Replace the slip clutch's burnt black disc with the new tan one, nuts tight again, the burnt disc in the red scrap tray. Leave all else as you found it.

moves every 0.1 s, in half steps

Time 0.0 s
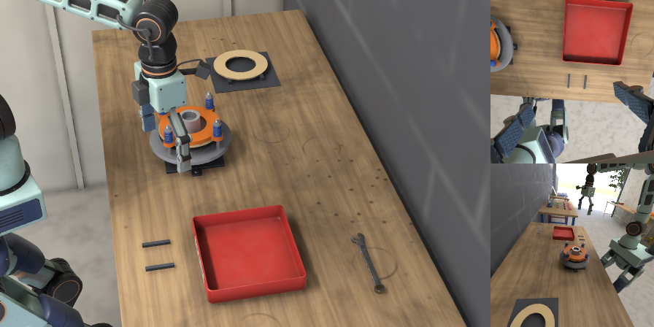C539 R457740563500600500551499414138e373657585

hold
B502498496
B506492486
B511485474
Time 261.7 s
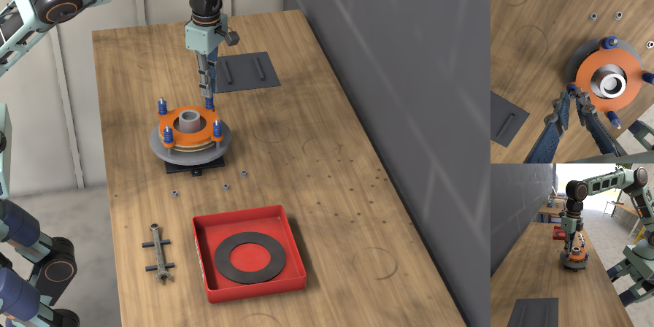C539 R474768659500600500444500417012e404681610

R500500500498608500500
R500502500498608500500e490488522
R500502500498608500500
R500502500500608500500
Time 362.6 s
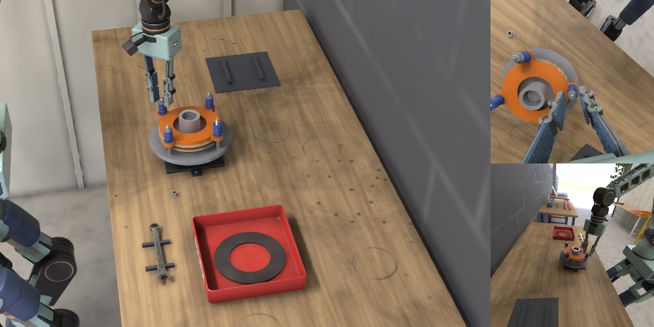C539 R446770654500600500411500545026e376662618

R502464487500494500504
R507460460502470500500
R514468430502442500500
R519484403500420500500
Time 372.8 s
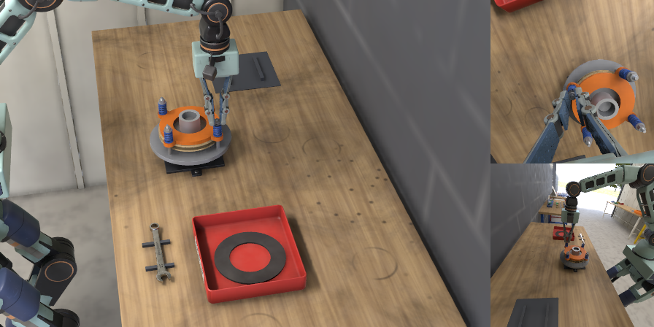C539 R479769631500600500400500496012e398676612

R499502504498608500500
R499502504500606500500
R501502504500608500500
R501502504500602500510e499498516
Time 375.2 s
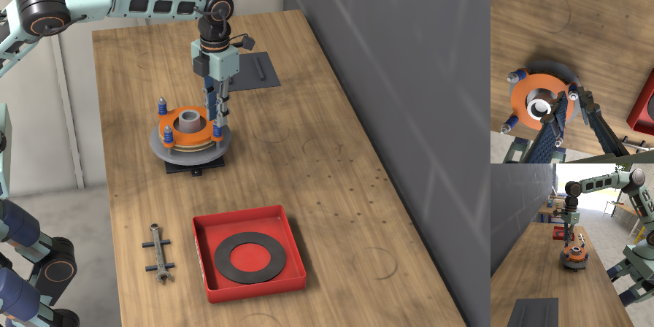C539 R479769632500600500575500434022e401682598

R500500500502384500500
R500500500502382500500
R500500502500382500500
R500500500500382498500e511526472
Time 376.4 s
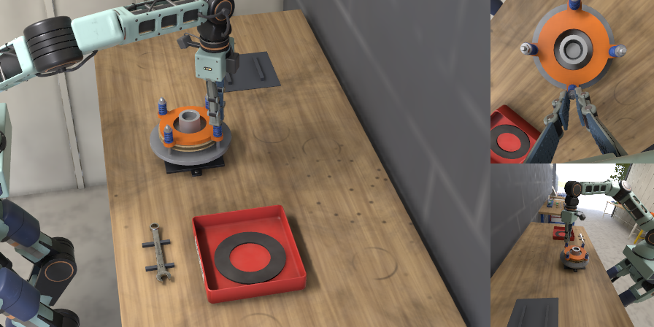C539 R479769631499600499531501595013e406695584

hold
R501500504502508500500
R501500504502550500495
R501500504500594500504
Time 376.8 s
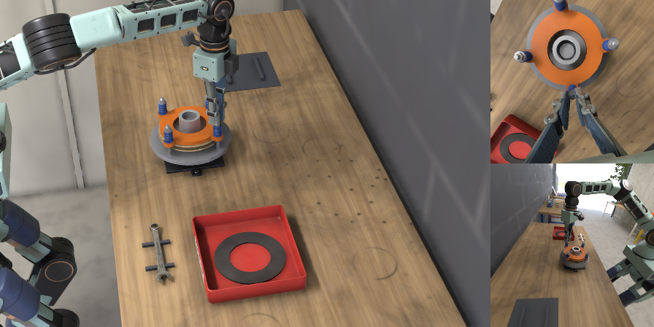C539 R479769631500600500554500584012e406693584

R501500504498616500500e490476522
R501500504498620500500
R501500504500620500500
R501500504500620500500
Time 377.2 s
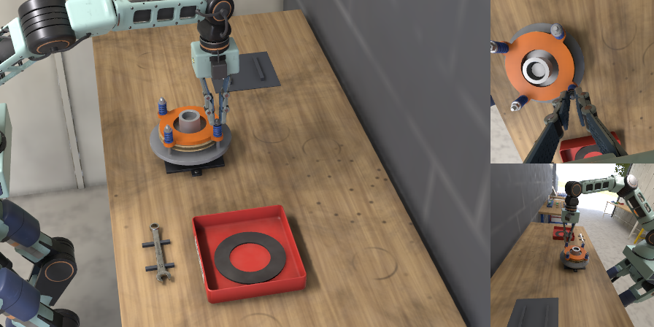C539 R479769631500600500599500511012e403688590

R501500504500618500500e492478526
R500500502500618500500
R500500502500618500500
R498502502498616502500
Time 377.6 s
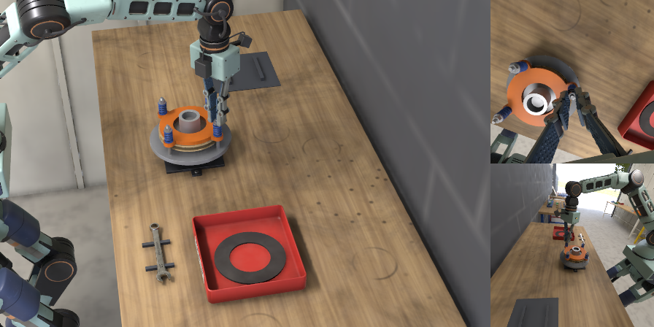C539 R479769632500600500571500429012e401682596

R498502502498618502500e495486527
R498502502500618500500
R498502502500618500500
R498502502498618502500
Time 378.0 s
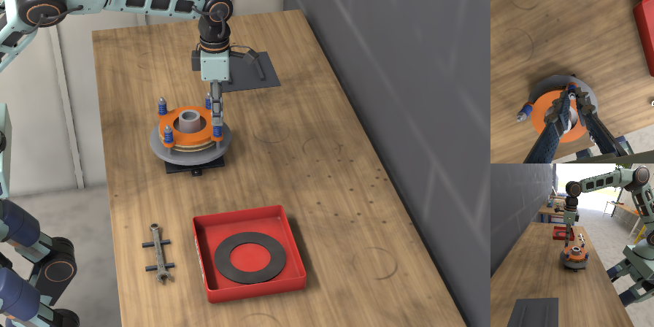C539 R479769631500600500490500401012e400679602

R498502502498618502500e497490527
R498502502500618500500
R498502502500618500500
R499502504498618500500
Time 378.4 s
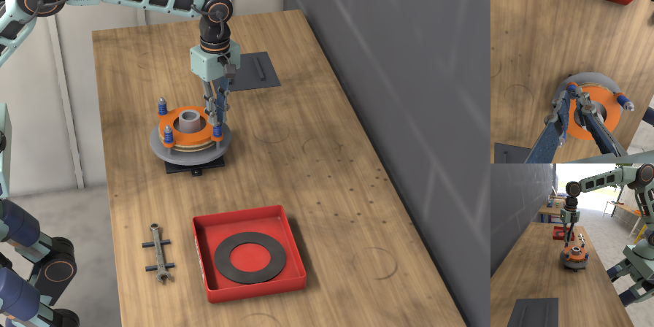C539 R479769631500600500415500447012e398677608

R499502504498616500500e496494523
R499502504500616500500
R498502502500616500500
R498502502498616500500
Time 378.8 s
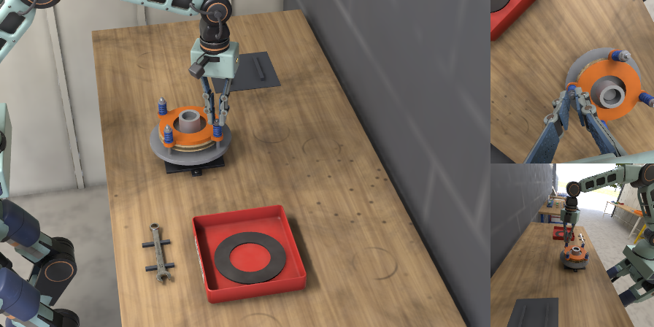C539 R479769631500600500405500532012e397675614

R498502502498616500500
R500502502500610500510e497498519
R500502502500570500509
hold
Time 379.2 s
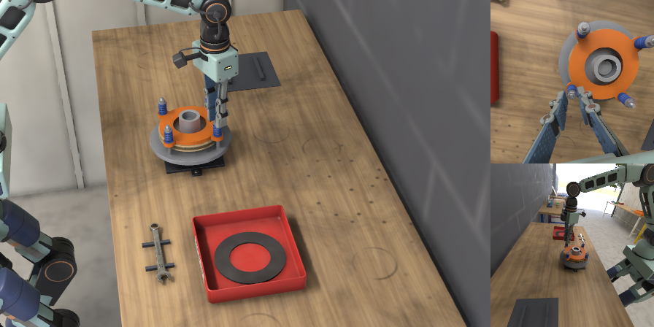C539 R479769632500600500443500582022e397674618

hold
hold
hold
R500500500500450500500
R500500500500402500500
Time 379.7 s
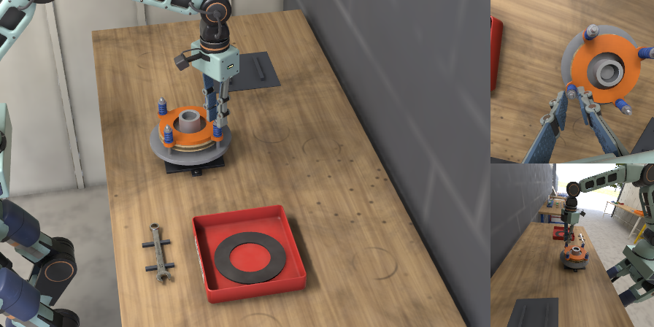C539 R479769632500600500423500564022e397675618

R500500500500384500500
R500500500502384500500e505506471
R500500500502382502500
R500500498500384500500
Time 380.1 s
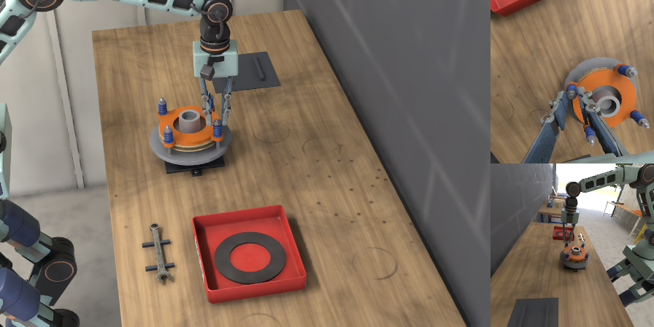C539 R479769632500600500402500482022e398676612

R500500502502384500500
R500500502502382500500e507510468
R502500500502384500500
R500500500500382500500
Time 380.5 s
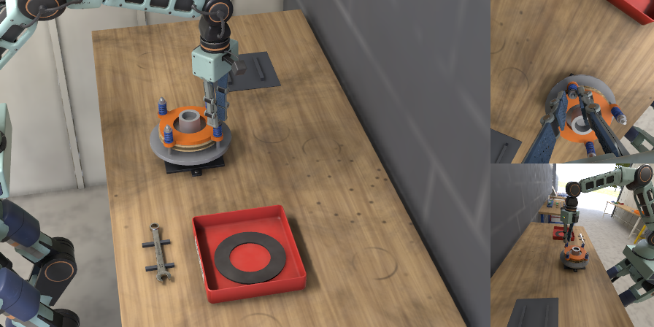C539 R479769632500600500453500412022e399677606

R498500500500382500500
R500500500502382500500e507514468
R500500500502384500500
R500500500500382500500
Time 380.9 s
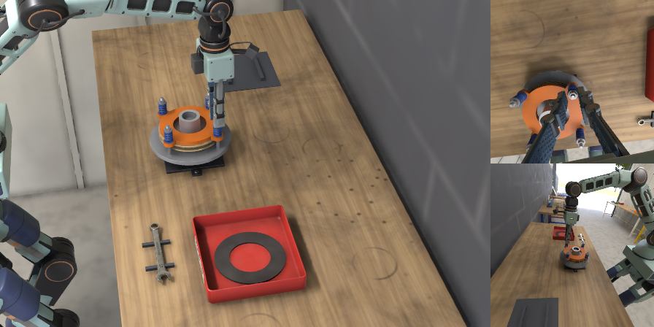C539 R479769632500600500539500408022e400680600

R500500502500384500500e511520470
R500500500502382500500
R500500498502384500500
R500500502500384500500
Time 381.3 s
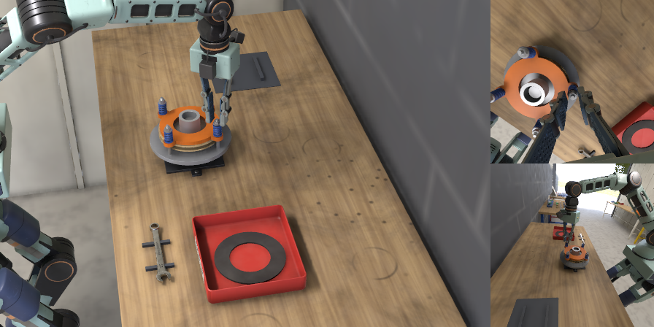C539 R479769632500600500596500473022e402684594

R500500502500384500500e512526474
R500500500502382500500
R500500498502382500500
R500500500500384498500e512526476
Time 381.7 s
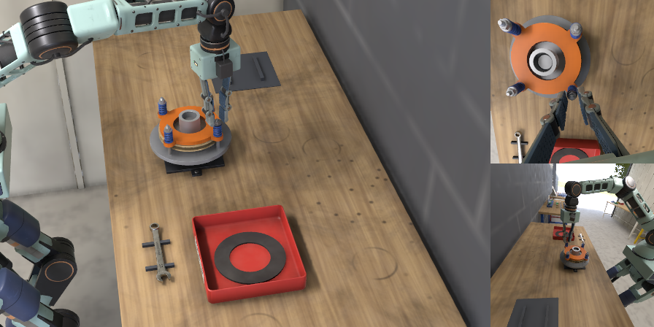C539 R479769632500600500582500558022e404690588

R500500502500384498500
R500500500500390500500
R500500500500432500500
R500500500500476500487
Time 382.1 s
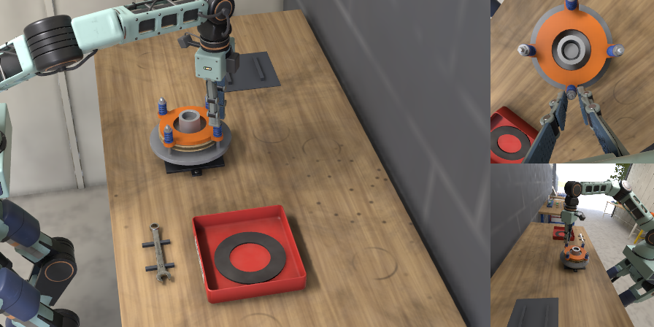C539 R479769632500600500531500595022e406694584

R500500500
hold
hold
R501500504502510500500
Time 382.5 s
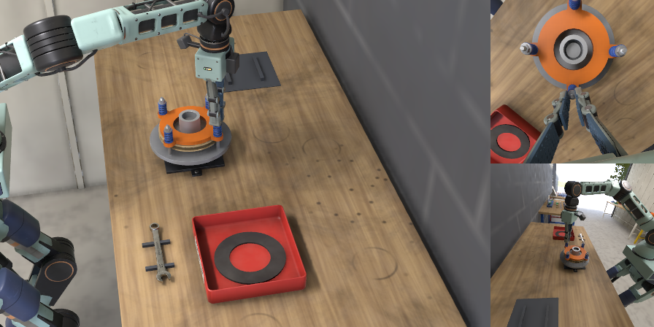C539 R479769631500600499531501595013e406694584

R501500504502550500495e497492505
R501500504500594500504
R501500504500616500500
R501502504500620500500e490474524
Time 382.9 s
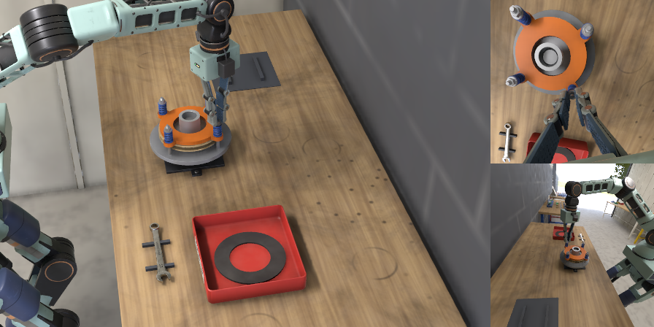C539 R479769631500600500585500553012e405690587

R501502504500618500500
R501502504498618502500
R501502504498620502500e493478528
R501502504500616500500
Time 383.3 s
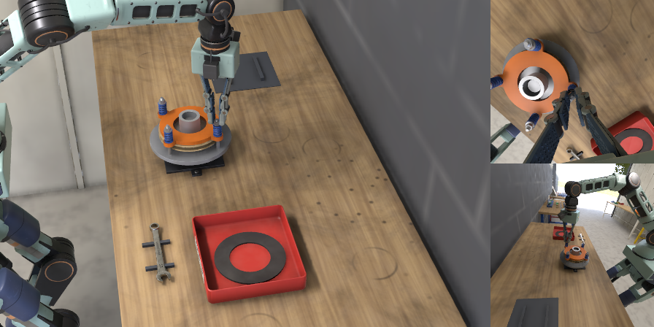C539 R479769632500600500594500467012e403685593

R498502502500618500500
R498502502498618500500e491484528
R498502502498616500500
R498502502500618502500
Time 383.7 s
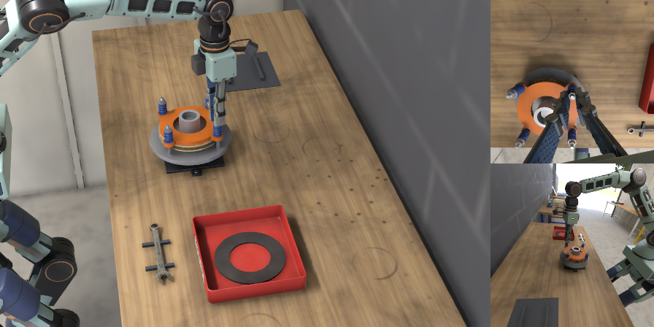C539 R479769631500600500533500406012e400681599

R498502502500618502500
R498502502498618500500e495486527
R498502502498620500500
R498502502500616500500
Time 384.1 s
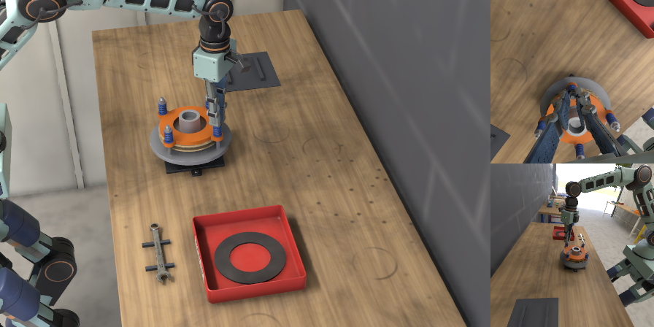C539 R479769631500600500447500415012e399678605

R498502502500616500500
R499502504500616500500e496494525
R499502504498616500500
R499502504500616500500
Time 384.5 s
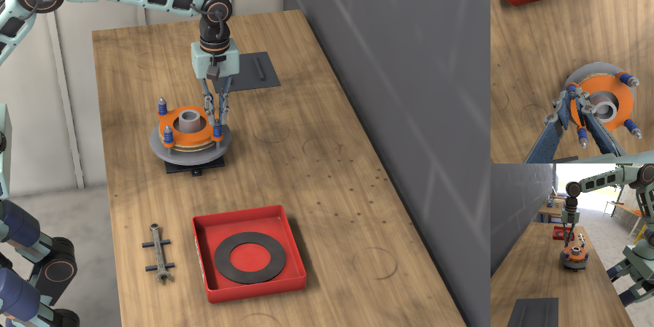C539 R479769631500600500401500488012e398676611

R498504502500618500500
R498504502500618500500e500496522
R500504502498618502500
R500504502498608500510
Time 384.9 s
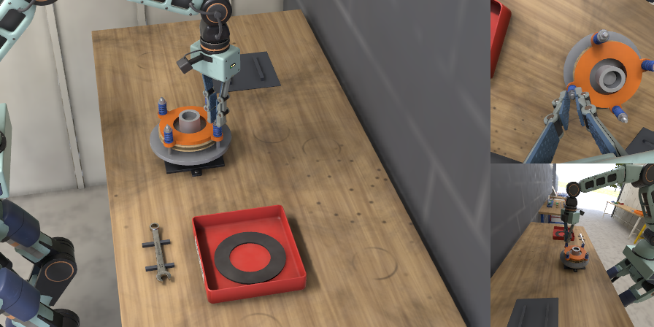C539 R479769632499600500428500569012e397675616

R500502502498568500509
R500502502500524500500
hold
hold
